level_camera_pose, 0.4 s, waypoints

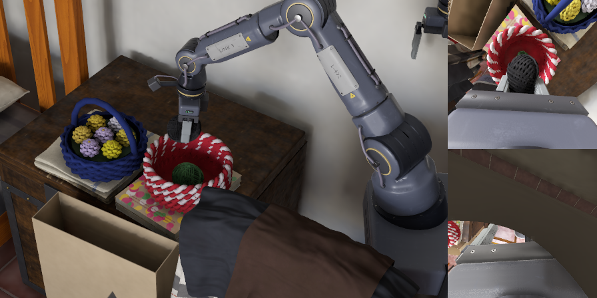R 574 1025 1538, 0 100 0, 100 0 -9, 110. L -47 1187 1409, -8 100 0, -4 0 100, 41. Camera 2038, 3 66 75, 100 -4 0
R643756634500600500600500491110 L488797602492600500496500600041

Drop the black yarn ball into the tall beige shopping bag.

L473800581493600497468500595041
